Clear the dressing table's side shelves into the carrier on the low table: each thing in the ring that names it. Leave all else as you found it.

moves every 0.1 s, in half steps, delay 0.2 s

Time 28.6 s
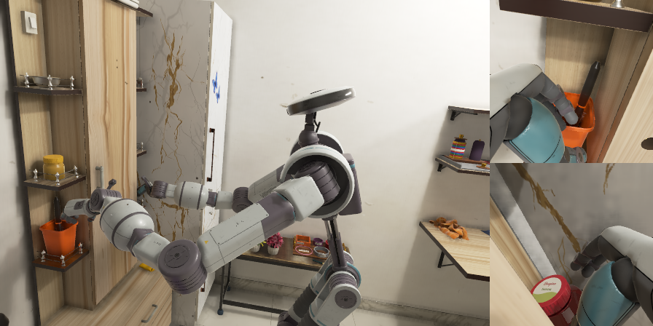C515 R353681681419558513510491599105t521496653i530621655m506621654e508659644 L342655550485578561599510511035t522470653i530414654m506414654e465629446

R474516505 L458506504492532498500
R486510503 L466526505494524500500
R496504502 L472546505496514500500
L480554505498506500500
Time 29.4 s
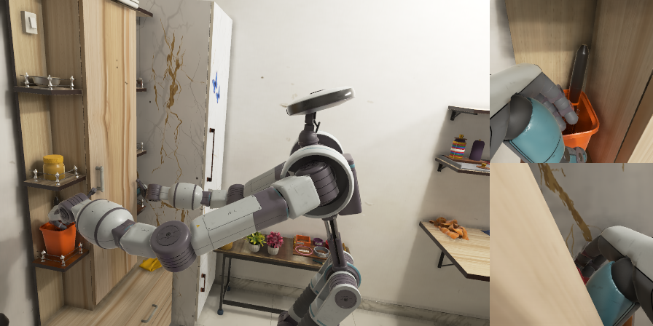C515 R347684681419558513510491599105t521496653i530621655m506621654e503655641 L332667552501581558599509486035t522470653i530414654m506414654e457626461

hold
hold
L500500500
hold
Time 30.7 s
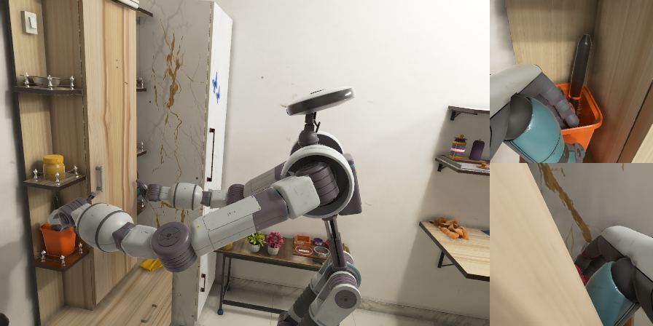C515 R347684681419558513510491599086t521503653i530608655m506610654e503655641 L331670552500582558599509487019t521463653i530421654m506425654e457627462

Rt501526499i500485499m500491499 Lt500497501i500503501m499500500
Lt500497501i500503501m500499500
Rt501525499i499485499m501488499 Lt500496500i500505500m500498500
Ri499486499 Lt500494500i500507500
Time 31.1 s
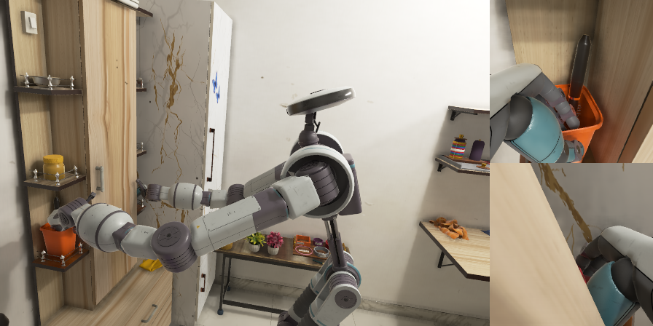C515 R347684681419558513510491599081t521506653i531605655m505610654e503655641 L331670552500582558599509487014t521460654i529424655m506426655e457627462

Lt500494500i500506500
Rt500526498 Lt500495500i500506500
Lt500494500i500501500
Lt500496499i500504499m500501500
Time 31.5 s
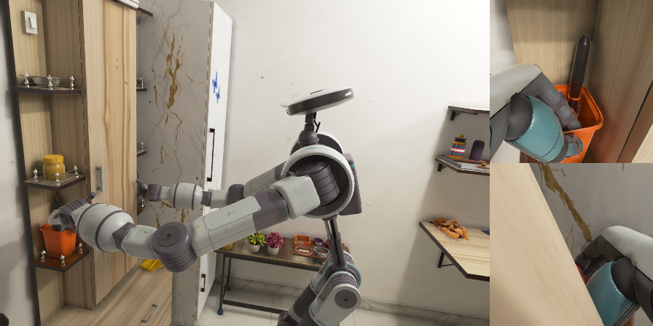C515 R347684681419558513510491599081t522506653i531604655m506609654e503655641 L331670552500582558599509487005t522453654i530431655m506426655e457627462

Lt501488495i500510496m500504498
Rt500524499i499488500m501490499 Lt502481492i500516493m500507497
Lt503479491i499517493m500507497
R500488500 L504488500502500504500e503494486
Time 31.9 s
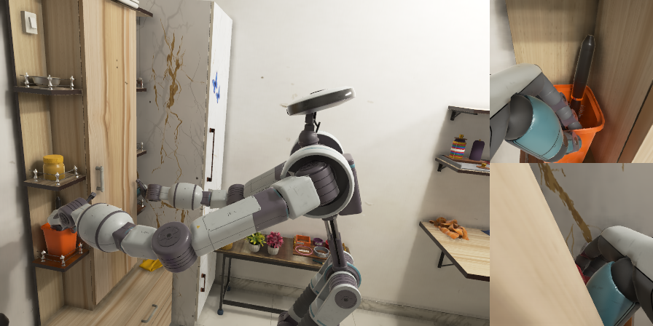C515 R347684681419558513510491599081t522506653i531604655m506609655e503655641 L331670552500582558599509487000t521449652i530433654m506428653e457628462

R500466500 L510468498505500514500e511496466
R500440500e501490518 L516448495505500522500t503481493e518500449
R502426498t502525499 L522436493507502526500i500517493
R520436493 L536438491507502524500
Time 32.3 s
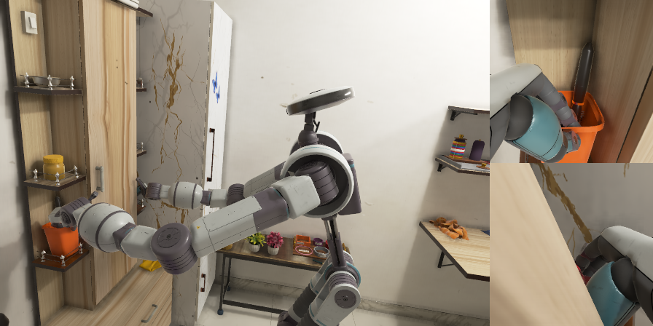C515 R347677682419558513510491599080t520506653i531604655m505610655e503654643 L332663552492580560597519487000t521449652i529431655m505429653e459627457

R546448486 L556448486507500520500
R575468481 L577466479504500512500
R595484476e581556535 L595482474
R601490474e587554535 L605488472
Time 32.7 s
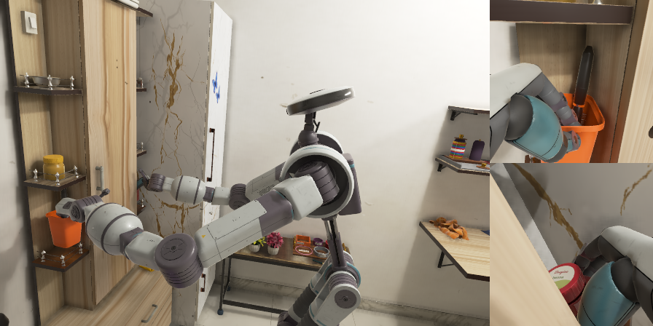C515 R355669680420558513510491599080t520507653i531604655m505610655e510658647 L341655549483577562594531488000t521449652i530431655m505429653e467630443

R603494474e587550533 L609492472
R603498474e587548527 L609498468
R603498472e587542523 L607506462502500500500
R603500468500498500500e589538521 L609518460500494500500
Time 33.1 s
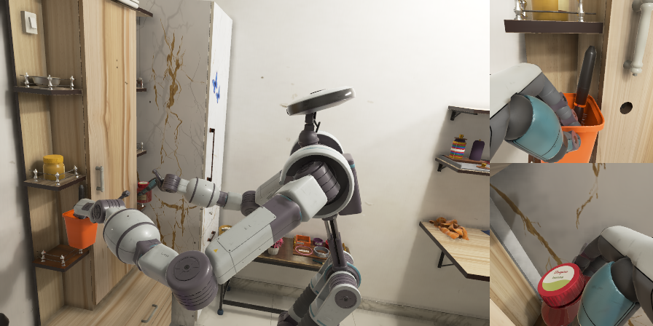C515 R376667674419557513510491599080t520507653i531604655m505610655e527669653 L363653543483576562594531488000t521449652i530431655m505429653e479632427

R605510458500494500500e593538519 L609534464500488498500
R604524454500490500500e599536520 L609548468500484498500
R600536452500484500500e607530526 L607552470500482498500
R596540452500480500500t503525499i498487499m501489499e611522530 L607552470500482500500
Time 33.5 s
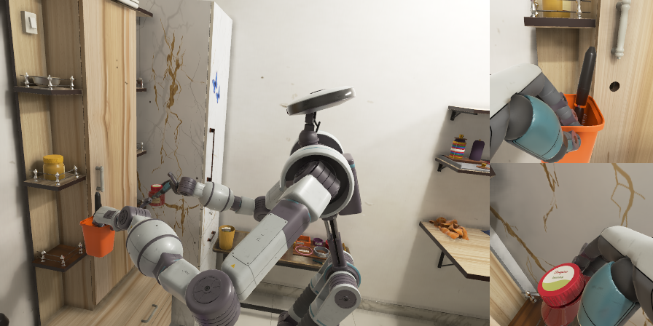C515 R396669667419557511507491599080t520507653i531604655m505610655e545676657 L384658536478576561595531495000t521449652i530431655m505429653e495637414

R596544452500478500500e613514530 L607552470500480500500
R596542452498478500500e613508530 L607554470500480500500
R596542450498478500500e613500530 L607552470500480498500t503482493i499519492
R596544450500478500500e611494532 L607556470500480498500
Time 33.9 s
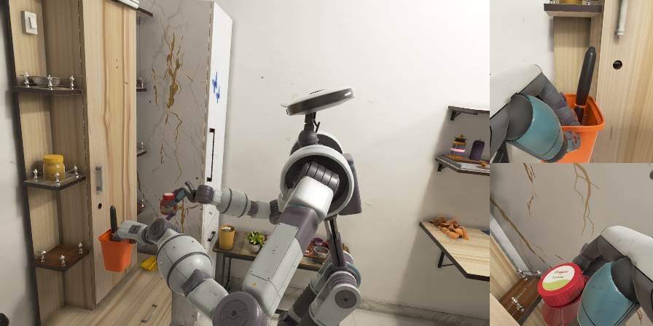C515 R417678656418557498491492599080t521507653i530604655m505610655e567680663 L407669530469576558594532509000t521449652i529431655m505429653e513646407

R596542450500478500500e611486530 L607554470500480500500
R596544452500478498500e609480530 L607556472500480500500
R596540452500478500500e605474528 L607552472498480500500
R596544452500478500500e603470528 L599552472498480498500
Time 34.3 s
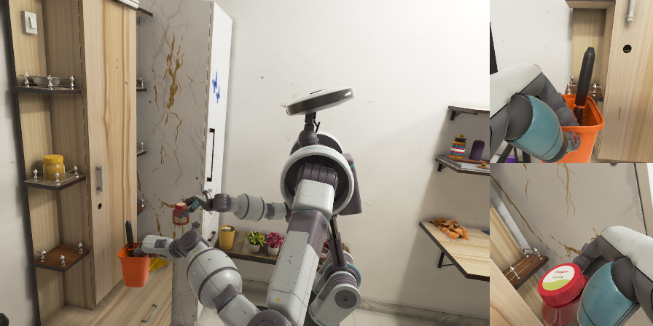C515 R437686645419557486477491597080t521507653i530604655m505610655e589677668 L428678524462575554592532521000t521449652i528431655m505429653e533652403

R596544450498478500500e599468524 L587546475498482498500
R594540452498478500500e595464522 L569538481500486500500
R592540455500478500500e589460521 L551530484498490500500
R584536457500480500500e579460517 L532520489498492498500
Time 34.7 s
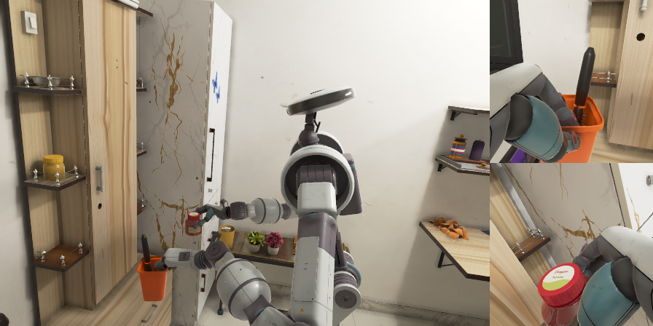C515 R454694636422557475464492593080t521507653i530604655m505610655e609671673 L443685520457576550590531530000t521449652i528431655m505430653e552656402

R575534461500482500500t501525499e566464512 L514510495
R559526470500486500500e552472508 L504506500500498500500
R545522478500490498500e538478507 L500504500
R528510487498494500500e522484505
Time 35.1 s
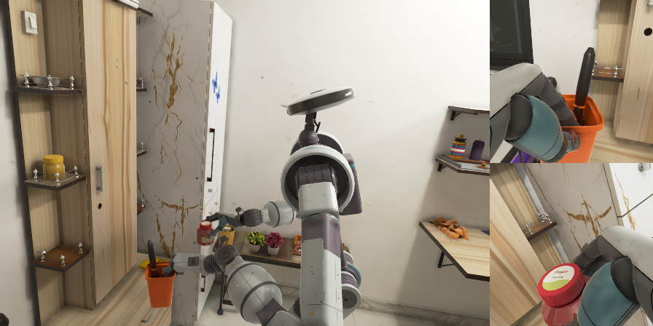C515 R470701628426557466452491588080t521507653i530604655m505610655e623665675 L448688518456576548589531533000t521449652i528431655m505429653e556658403

R514504493498496500500e510490504
hold
hold
hold
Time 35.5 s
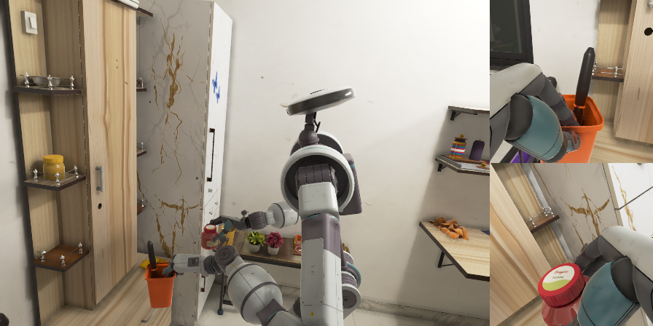C515 R473702626427557463450492586080t521507653i530604655m505610655e627663676 L447688518456576548589531533000t521449652i528431655m505429653e557658403

Rm502489499
R500498500 B500499496
B499499490
B499498482
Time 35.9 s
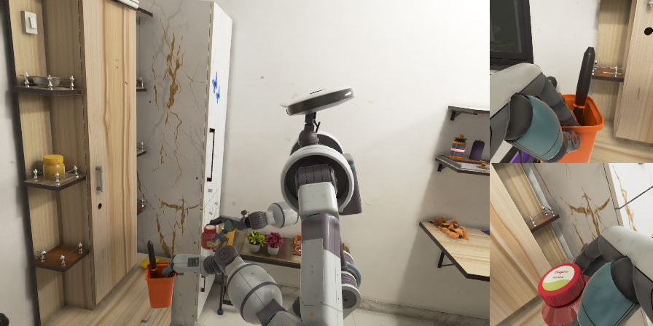C515 R473702627426557464451492587080t521507653i530604655m505610655e627663676 L447688519456576548589531533000t521449652i528431655m505429653e556658403

B499497475
B499495468
B499494460
B498493453
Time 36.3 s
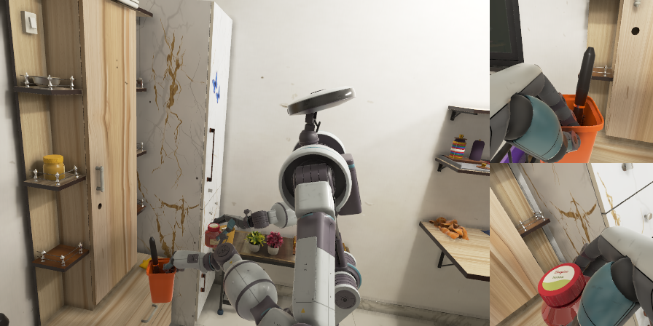C515 R479702635424557468456492590080t521507653i530604655m505610655e636663674 L447688528459576550591531527000t521449652i528431655m505430653e548658407

B498493447
B497492441
B497492435
Rt500525498m502488498 B497491429
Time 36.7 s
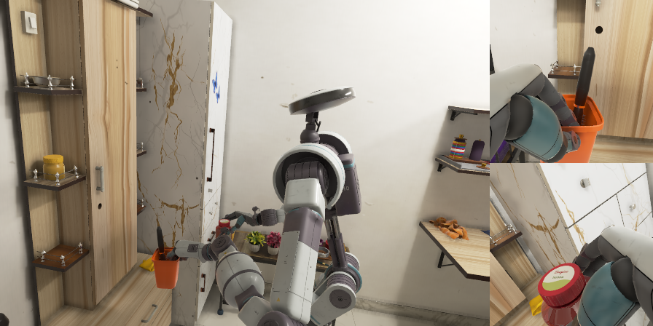C515 R494702652421557479469492595080t521507653i530604655m505610655e655662668 L447688551466576556594531514000t521449652i528431655m505430653e530658416

B497490425
B497489421
B496489417
B496488414
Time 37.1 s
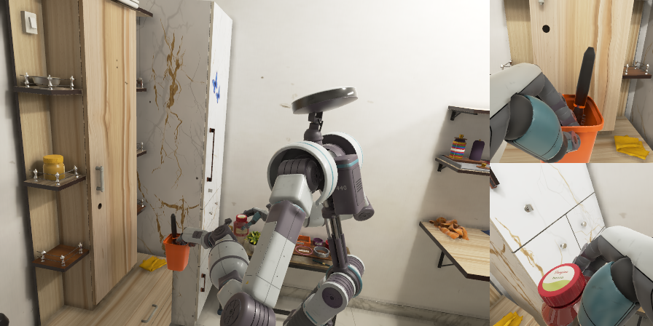C515 R520702671418557496489492599080t520506653i530604655m505609655e681662655 L454688583479576561595531495000t521449652i528431655m505430653e508658433

B496488412
Rt502524499i498488499m502489499 Lt503483493 B496488410
B496488408
B496488408
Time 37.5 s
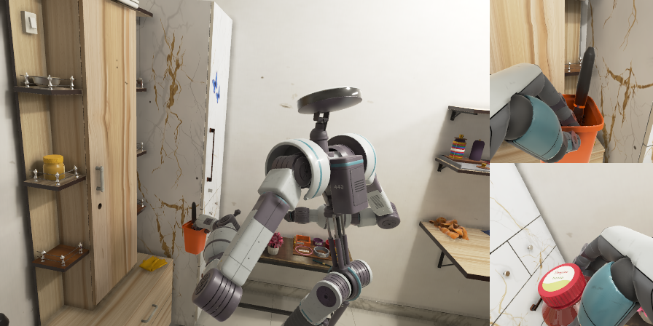C515 R561702689420557518517492598080t520506653i530604655m505610655e708662633 L473688622496576565590531469000t521449652i528432655m505430653e486658460

B496488408
B496488409
B496488410
B496488413
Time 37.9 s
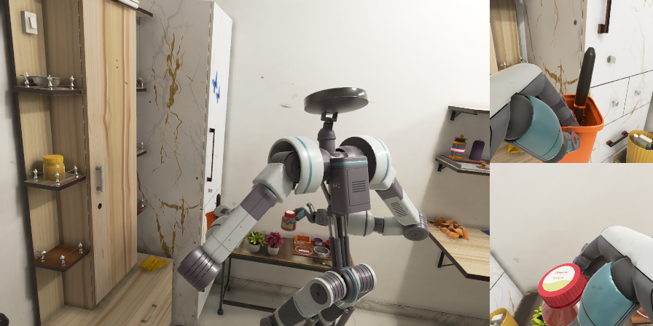C515 R601702695427557538541492591080t520506653i530604655m505610655e730662603 L499688652513576564579531447000t520449652i528432655m505430653e471658492

B496488415
B496489419
B496490422
B497490427
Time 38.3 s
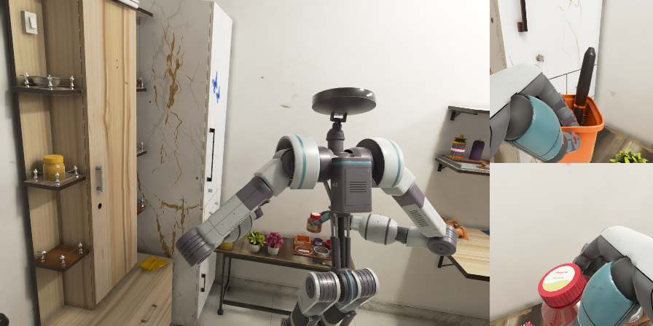C515 R635702692437557552559492580080t520506653i530604655m505610655e742662571 L526688671525576560566531432000t520449652i528432655m505430653e465658525

B497491432
B498491438
B498492443
B498493449
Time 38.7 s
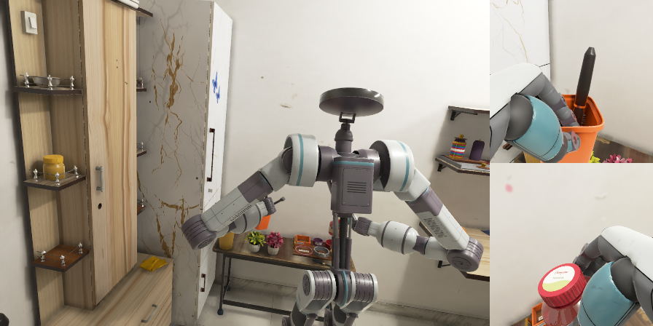C515 R664702683448557563573492568080t520506653i530604655m505610655e747662544 L553688683536576554552531421000t520449652i528432655m505430653e465658552

Rt503524499 B498494456
Lt504483494i501520491m500504498 B498495463
B499496470
B499497477
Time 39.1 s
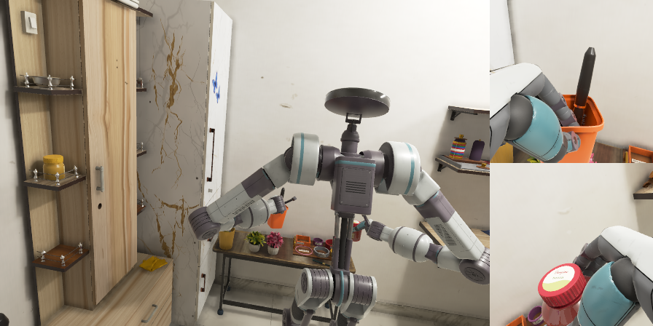C515 R683702674456557570581492558080t521506653i530604655m505610655e747662525 L573688689543576549541531415000t520449652i527432655m505430653e469658569

B500498485
hold
hold
hold
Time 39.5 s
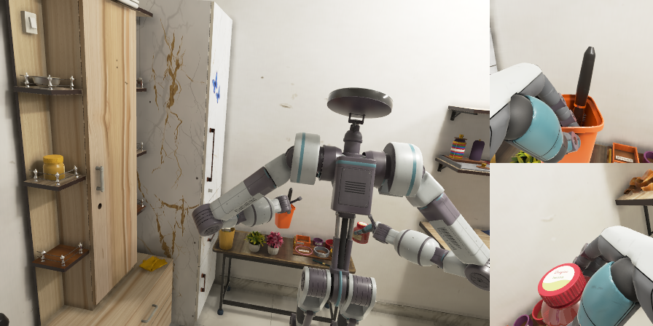C515 R689702670460557572584492554080t521506653i529604655m505610655e746662519 L580688690545576547537531413000t520449652i527432655m505430653e470658576

hold
hold
R502524508500498500500 L515512519500504500500
R505550518500494500500 L532526543500508500500
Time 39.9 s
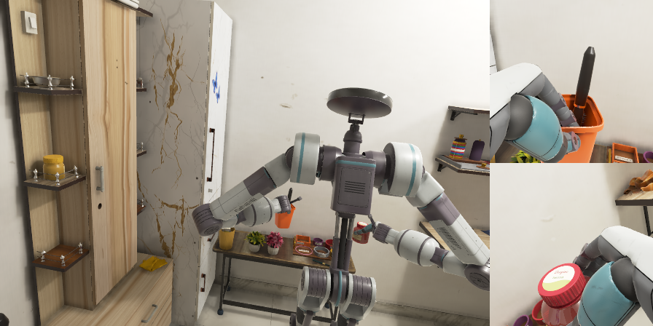C515 R689702670460557572584492554080t521506653i530604655m505609655e746663519 L580688690545576547537531413000t520449652i527432655m505430653e470658575

R507582528500490500500e489518516 L549542568500512498500e540540557
R511594534500488500500e487520523 L559546582502514498500e547540568
R511604534500486500500e479528525 L563552588502516498500
R511604534500486500500e473534525 L563552588502518498500
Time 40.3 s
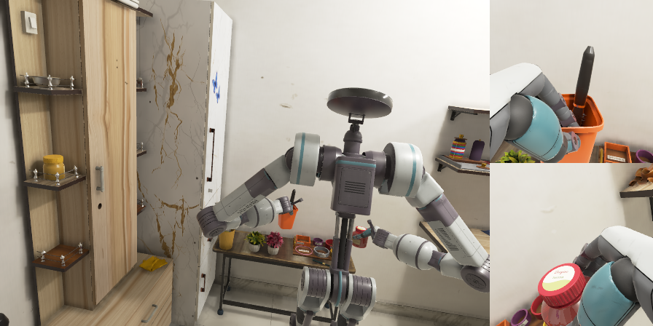C515 R690716675456557569581492558080t521506653i529604655m505609655e743666522 L589696701549576543531531410000t520450652i527432654m505430653e477665585

R511602532500486500500e469536529 L563552586502518498500
R509598532500488500500e465536531 L563550588502516498500
R509586530500490500500e463534529 L563550588502516498500
R507576524500492500500e465532525 L563552588500516498500
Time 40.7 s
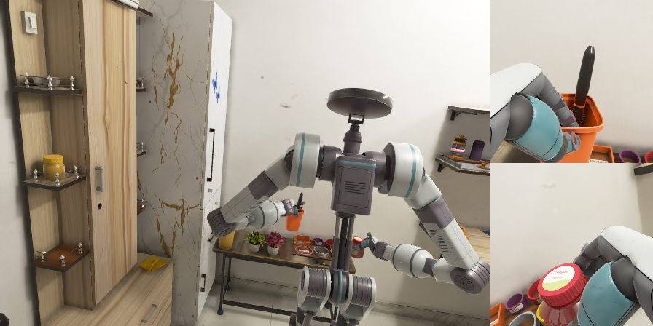C515 R691739682449557564574492567080t521506653i529604655m505609655e737674527 L603708720555575537520531407000t520450652i527432654m505430653e488671601

R507554520500494500500e471526519 L563552588500516498500
R504540512498494500500 L561552586502516498500
R504520506 L561552584502516498500
L557554582502514498500
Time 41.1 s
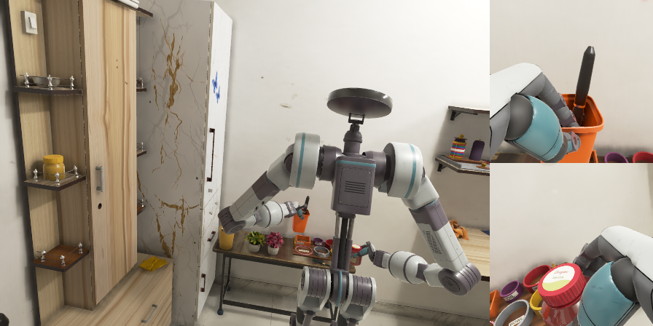C515 R692749686446557562571492570080t521506653i529604655m505609655e731679532 L615717735559574531511531406000t520450652i527432654m505430653e500674617

L549558574502510498500
L536562563502508498500
L524562551500504500500
L516560543
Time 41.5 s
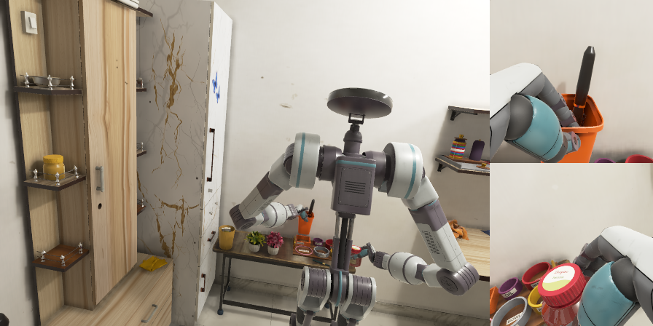C515 R693750686446557561571492570080t521506653i529604655m505609655e731679532 L625729750563573527504531405000t520450652i527432654m505430653e514675630

L511550534
R500498500 L507538524
L504518512
L500508504
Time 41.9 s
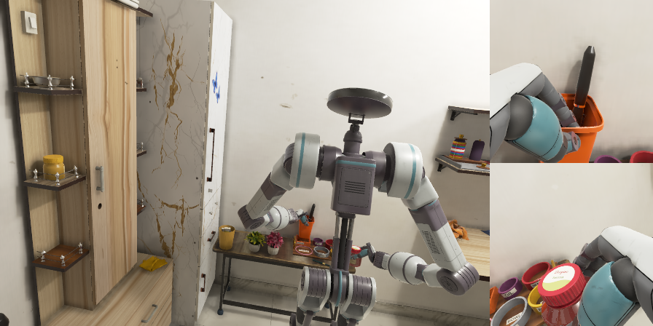C515 R693750686446557561571492570080t521506653i529604655m505609655e731679532 L627739757563573526503531405000t520450652i527432654m505430653e524677634

hold
hold
L500498498
L498502496502498500500
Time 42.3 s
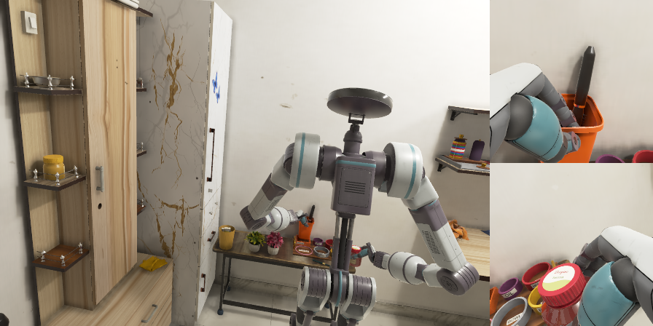C515 R692750686446557561571492570080t521506653i529604655m505609655e731679532 L628740758563573526503531405000t520450652i527432654m505430653e525677634

L494512490502496500500
L491520486500496500500
L496518492
L500518498
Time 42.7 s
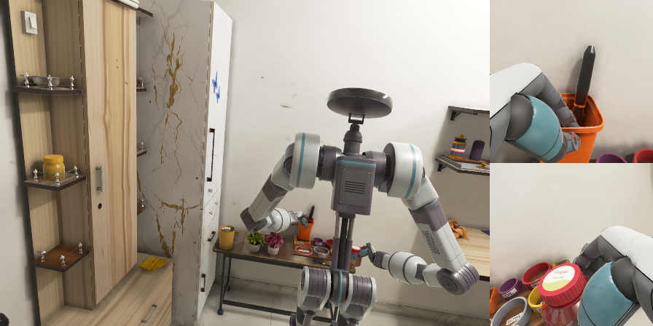C515 R692750686446557561571492570080t521506653i529604655m505609655e731679532 L626743756562573527505531405000t520450652i527432654m505430653e526680631

L502524500
L498524500
L498522500
Rt501524499 L500520500
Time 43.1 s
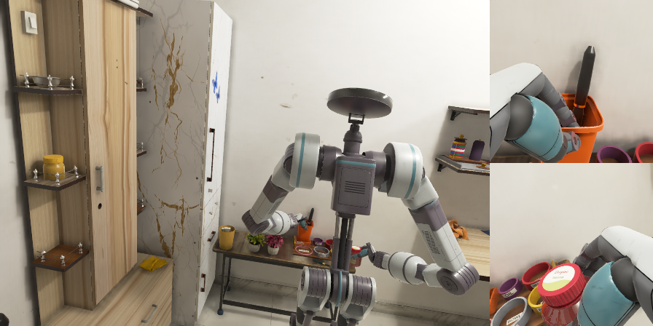C515 R692750686446557561571492570080t521506653i529604655m505609655e731679532 L626747756562573527505531405000t520450652i527432654m505430653e529681630

L502520498
L500514500
hold
Lt503483494m501503499
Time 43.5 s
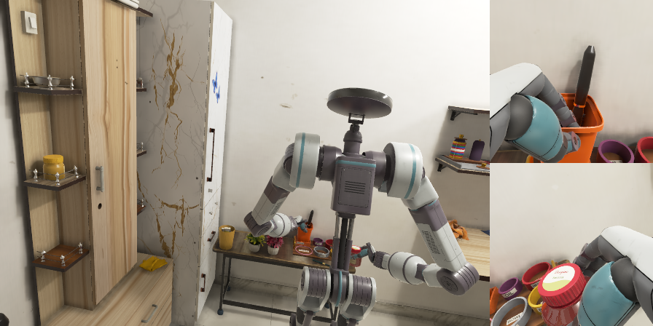C515 R692750686446557561571492570080t521506653i529604655m505610655e731679532 L627751756562573527505531405000t520450652i527432654m505430653e532683629

hold
hold
R495494524 L500500500t502491497i501510496m500501499
R492488552 Lt501500500i500501500m499500500
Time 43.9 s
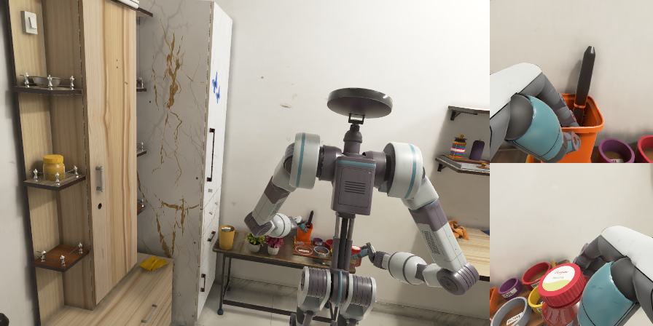C515 R692750686446557561571492570080t521506653i529604655m505610655e731679532 L626751756562573527505531405000t520450652i527432654m506430653e532683629

R487480585e511504582 L502500500t500501500i500499500
R486480599e512502598 Lm500499500
R482478607e510502606 L500500500t500501500i500500499
R482478607e506500608 Li500499500m500498500
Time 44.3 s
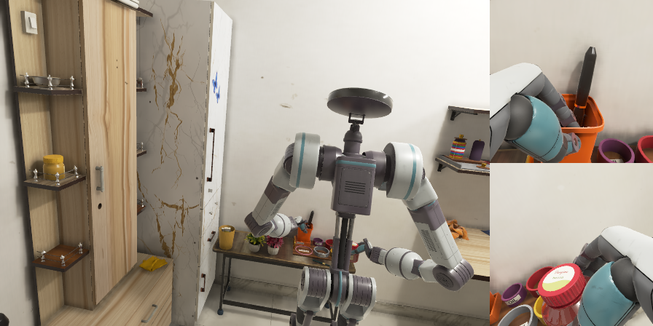C515 R690747700445557561571492570080t520506653i529604655m505610655e732680546 L627751756562573528505531405002t520452653i527430655m505429654e532683629

R482476607e500498606 Lt500505500i499495500m500495500
R484474609e496494606 L500492500t501511500i501489499m500491500
R484478607500500498500e490492604 L496474496t501513501i502488500m500489501e474488507
R484478607e484490603 L490454492i502492500
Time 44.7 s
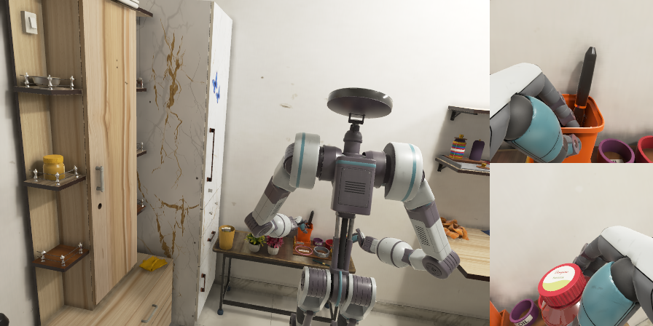C515 R686743722445557561571492570080t520506653i529604655m505610655e732680567 L627751756562573528505532405012t520457653i527425654m505423653e532683629

R484478607e476490601 L477444481494500498500i502498500m501497500
R484490601e468492597 L472458459484498497500i501500500m501501500
R487512587e455500584 L466494437476496493500
R493530574e445506570 L467530423470496491500
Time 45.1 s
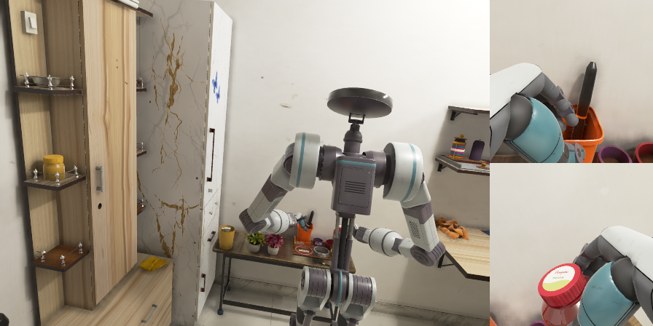C515 R683741746445557561570492571080t520506653i529604655m505610655e727679587 L622741750563574524507525404028t521466654i529418654m506417654e520678630

R500548556e436516552 L469550421468498493500
R502548544502502498500e431518541 L474542435472498493500
R503544530 L480530451478498495500
R501534520 L485524463484498497500
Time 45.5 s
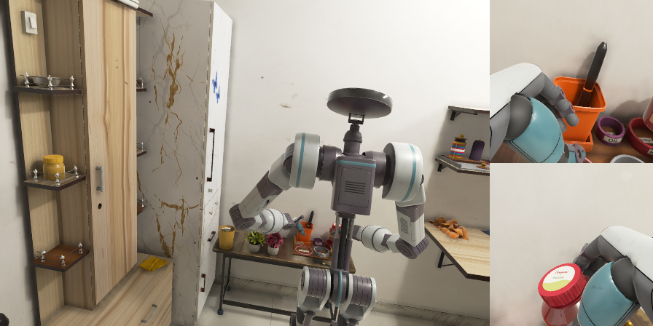C515 R682749757446557561570491571080t520506653i529604655m505610655e715681600 L617749736566574511510505401028t521466654i529418654m506417654e508673627

R502520508500502500500 L491512478
hold
L502498500
hold
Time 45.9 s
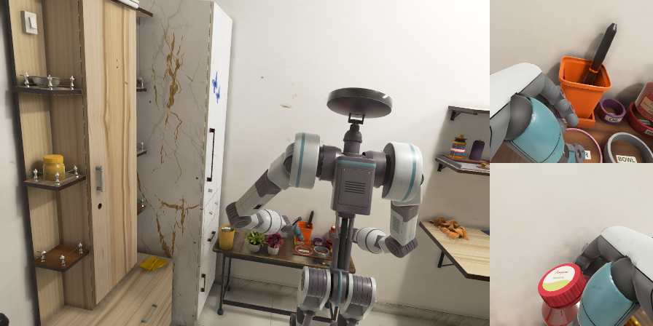C515 R682753759446557562571491570080t520506653i529604655m505610655e708682603 L615752732567574508511500401028t521466654i529418654m506417654e505672626

R500500500
R496500500498500496500
R494502500496500490500
R492504500493500484500
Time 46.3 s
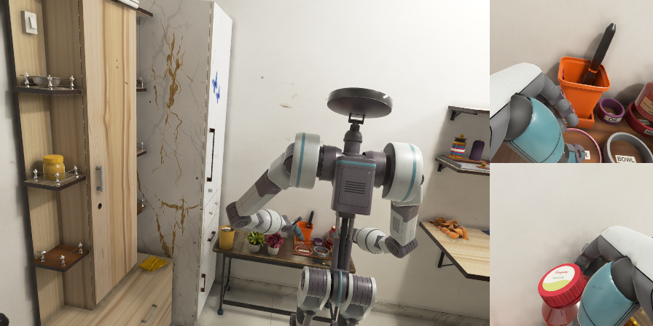C515 R682753759446558562571491570080t520506653i529604655m505610655e708682603 L615752732567574508511500401028t521466654i529418654m506417654e505672627

R490508498491500482500
R490508500493500486500
R494506500
R496508500
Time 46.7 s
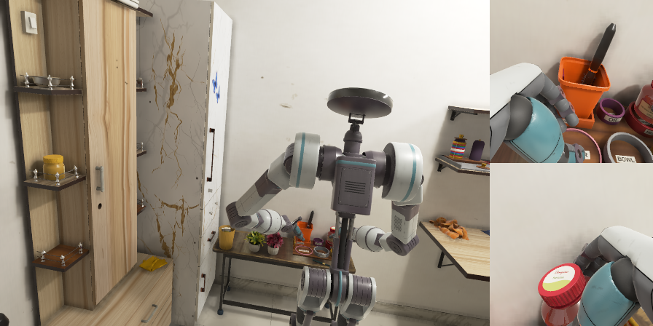C515 R681755759453566559570487570080t520506653i529604655m505610655e711680605 L615752732567574508511500401028t521466654i529418654m506417654e505672627

R496506504
R496504506502498504500
R502506500506500508500e472516491
R508508496512500510500
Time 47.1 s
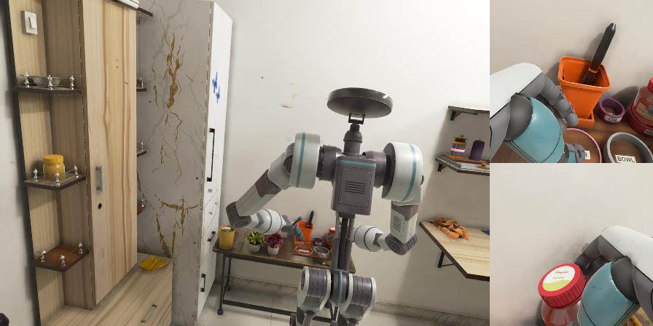C515 R680756760453566559569487571080t520506653i529604655m505610655e708680606 L615752732567574508511500401028t521466654i529418654m506417654e505672627

R510514494514500511500
R512522492512500510500
R512530492508502508500
R504532492
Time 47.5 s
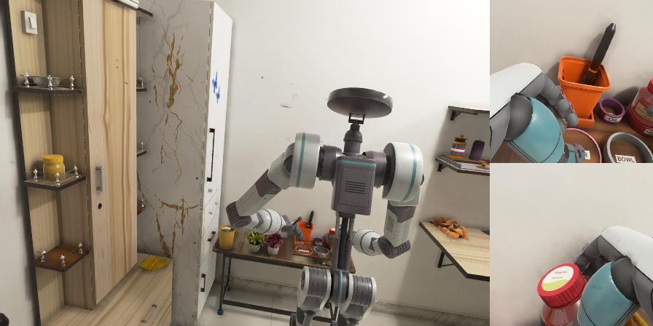C515 R681759759448557563570487570080t521506653i529604655m505609655e695687603 L615751732567574508511500401028t521466654i529418654m506417654e505672627

R500526496e432508511
R500516498e456504510
Re478502507
hold
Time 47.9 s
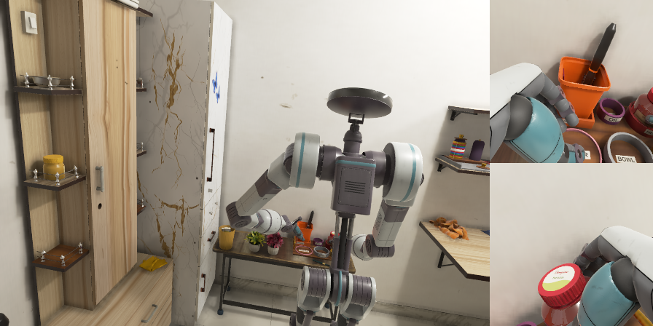C515 R682765758447555564570487570080t521506653i529604655m505609655e681689604 L615752732567574508511500401028t521466654i529418654m506417654e505672627

hold
hold
R500500500t500512500i499494500m501495499 L490478488500494500500t500503499i500497500m500497500
Rt499500500i500499500m500499500 L481454475500486500500t500507499i500494500m500494500
R498500498t500499500i500501500m500501500 L471428461500480500500t501510500i500491500m500491500e462508435
